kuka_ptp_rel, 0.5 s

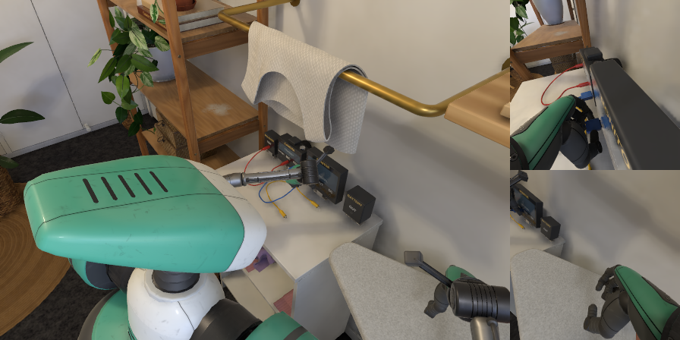R joints 100 102 -70 129 90 -68 33, 431 -342 204, 0 15 -99, 100 0 0, 15, tips 17 25 106, 17 68 108, 7 43 74, -10 40 66, -21 39 59. L joints 80 18 -71 66 25 -92 132, 711 152 35, 45 -14 -88, -18 -98 7, 5, tips 15 -35 105, 18 -64 108, 7 -45 63, -10 -44 55, -22 -42 51. Torso joints 184. Base. Camera -75 -316 868, 56 51 -65, 66 -75 -2

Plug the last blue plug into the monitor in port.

R: GRIP(15.1)
L: PTP_REL {A1 0.80, A2 -1.75, A3 0.06, A4 -3.10, A5 0.73, A6 -0.67, A7 -2.15}
L: GRIP(0.0)
